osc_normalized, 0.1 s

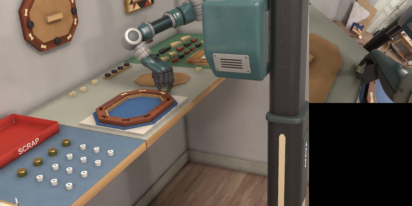R 400 -139 19, -3 0 -100, -100 -6 3, 10, tips 15 29 124, 15 64 126, 7 44 73, -10 40 65, -21 40 59. Base. Camera -379 1159 577, 50 -78 -38, -86 -50 -9

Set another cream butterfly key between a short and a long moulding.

[0.001, 0.000, 0.037, 0.000, 0.000, 0.000, 1.00, 0.000, 0.000, 0.000, 0.005, -0.006, 0.004, 0.000, 0.000, 0.000, 0.000, 0.000, 0.000, 0.000, 0.000, 0.000, 0.000, 0.000, 0.000]
